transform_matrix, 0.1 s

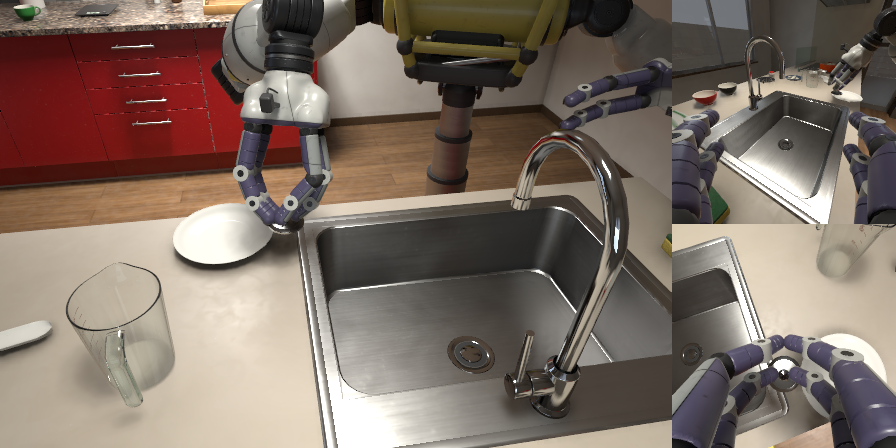R 946 -258 964, 45 4 -89, 8 -100 0, 0, tips 29 -11 234, 29 12 235, -29 20 235, -29 -22 235. L 665 330 1061, 79 -56 -25, -58 -81 1, 202, tips 29 117 235, 29 -117 234, -29 -117 234, -29 117 234. Camera 1593 34 1454, -77 -23 -60, -28 96 -1
right matrix: 0.891 0.085 0.445 0.946 0.075 -0.996 0.039 -0.258 0.447 -0.002 -0.895 0.964; gripper: 0.000; thumb: 0.029 -0.011 0.234; index: 0.029 0.012 0.235; middle: -0.029 0.020 0.235; ring: -0.029 -0.022 0.235
left matrix: 0.206 -0.581 0.787 0.665 -0.140 -0.814 -0.564 0.330 0.968 0.006 -0.249 1.061; gripper: 0.202; thumb: 0.029 0.117 0.235; index: 0.029 -0.117 0.234; middle: -0.029 -0.117 0.234; ring: -0.029 0.117 0.234

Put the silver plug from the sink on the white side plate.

right matrix: 0.899 0.041 0.435 0.943 0.035 -0.999 0.022 -0.313 0.436 -0.004 -0.900 0.959; gripper: 0.001; thumb: 0.029 -0.009 0.233; index: 0.029 0.009 0.234; middle: -0.029 0.015 0.234; ring: -0.029 -0.018 0.233
left matrix: 0.208 -0.579 0.788 0.666 -0.141 -0.815 -0.562 0.330 0.968 0.006 -0.252 1.060
